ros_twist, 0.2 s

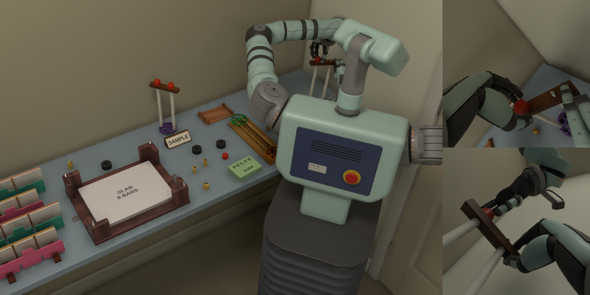R 616 122 198, 90 45 0, 0 0 100, 2, tips 13 28 104, 13 47 106, 5 38 53. L 584 185 221, 0 0 -100, -69 -73 0, 31, tips 13 -17 104, 20 -61 105, 5 -61 106. Base. Camera -1104 -79 1221, 70 28 -66, 37 -93 0

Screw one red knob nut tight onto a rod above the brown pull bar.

right_twist: {linear: {x: 0.000, y: 0.000, z: 0.000}, angular: {x: 0.00, y: 0.00, z: 0.00}}
right_gripper: {position: 0.000}
right_thumb: {thumb_x: 0.000, thumb_y: 0.000, thumb_z: 0.000}
right_index: {index_x: 0.000, index_y: 0.000, index_z: 0.000}
right_middle: {middle_x: 0.000, middle_y: 0.000, middle_z: 0.000}
left_twist: {linear: {x: 0.002, y: -0.003, z: -0.003}, angular: {x: 0.00, y: 0.00, z: 0.00}}
left_gripper: {position: 0.021}
left_thumb: {thumb_x: -0.001, thumb_y: -0.038, thumb_z: 0.000}
left_index: {index_x: 0.000, index_y: 0.026, index_z: 0.000}
left_middle: {middle_x: 0.000, middle_y: 0.029, middle_z: 0.000}
cmd_vel: {linear: {x: 0.000, y: 0.000}, angular: {z: 0.00}}
